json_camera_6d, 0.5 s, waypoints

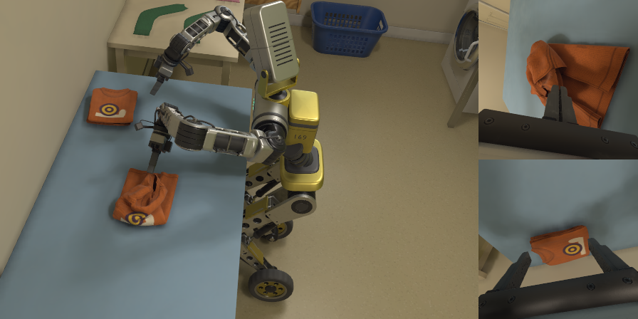R -321 -293 1980, -52 60 62, -6 69 -72, 99. L -306 36 1774, -28 96 -10, -2 10 99, 2. Base. Camera 1368, 10 -71 -70
{"right": {"position": [-0.321, -0.293, 1.980], "rotation": [0.855, 0.405, 0.324, -0.056, 0.694, -0.718], "gripper": 0.099}, "left": {"position": [-0.306, 0.036, 1.774], "rotation": [-0.961, -0.276, 0.012, -0.016, 0.101, 0.995], "gripper": 0.002}, "base": [0.000, 0.000, 0.000]}

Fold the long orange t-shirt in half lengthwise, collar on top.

{"right": {"position": [-0.321, -0.293, 1.980], "rotation": [0.855, 0.405, 0.324, -0.056, 0.693, -0.718], "gripper": 0.099}, "left": {"position": [-0.305, 0.044, 1.801], "rotation": [-0.961, -0.276, 0.013, -0.015, 0.101, 0.995], "gripper": 0.003}, "base": [0.000, 0.000, 0.000]}
